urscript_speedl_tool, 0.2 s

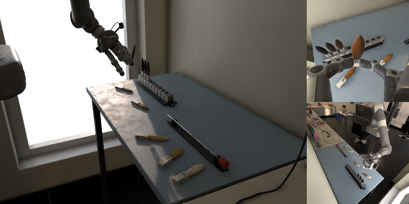R -109 339 1248, 70 71 3, 0 3 -100, 12, tips 0 -22 158, 30 125 157, 0 14 160, -30 123 158. Camera 500, -1 40 92, 100 2 0

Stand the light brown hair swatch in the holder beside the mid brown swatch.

speedl(in_tool([0.054, -0.005, 0.036, 0.00, 0.51, -0.48]), a=5)
rq_move(255)
set_thumb([0.000, 0.000, 0.000])
set_index([0.000, 0.000, 0.000])
set_middle([0.000, 0.000, 0.000])
set_ring([0.000, 0.000, 0.000])
